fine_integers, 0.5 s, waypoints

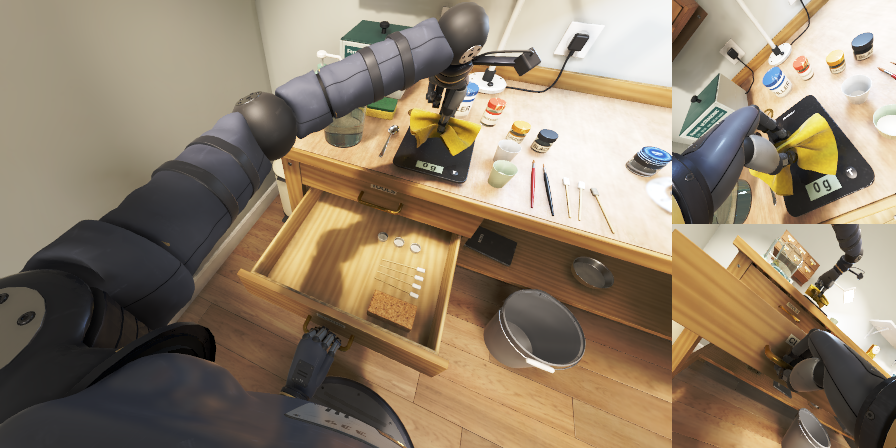R 264 136 21, 71 0 -71, 71 1 71, 0, tips 15 47 122, 21 52 126, 4 46 123, -12 47 120, -27 57 109. L 706 34 341, 1 0 -100, -100 2 -1, 5, tips 15 -33 124, 24 -52 125, 6 -53 126, -10 -41 65, -22 -39 59. Camera 119 31 672, 56 25 -79, 41 -91 0
26436,13647,2075,17504,17646,7265,0,1460,4704,12177,2109,5212,12601,394,4597,12341,-1225,4732,11967,-2745,5737,10948,70639,3363,34096,-21958,22371,-169,460,1495,-3264,12446,2421,-5170,12544,645,-5278,12572,-987,-4053,6484,-2167,-3915,5875

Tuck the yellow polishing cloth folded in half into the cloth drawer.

26398,13639,2109,17505,17636,7262,0,1774,6775,11166,1860,3131,11700,455,4113,12111,-1223,4715,11958,-2783,5609,10913,68993,4235,34203,-21957,22367,-169,0,1488,-3554,12372,2305,-5122,12475,629,-5101,12487,-989,-4052,6488,-2144,-3917,5887
